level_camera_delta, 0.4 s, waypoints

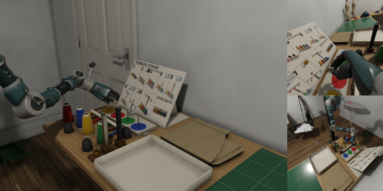R -157 478 1257, 55 65 52, 69 0 -72, 2, tips 15 39 124, 24 55 125, 6 55 125, -10 40 66, -21 39 60. Base. Camera 1384, -1 35 94, 100 2 0

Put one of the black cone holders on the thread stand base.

R483494483500500500532t500482500i500518500m500518500r500500500l500500500 B500500500
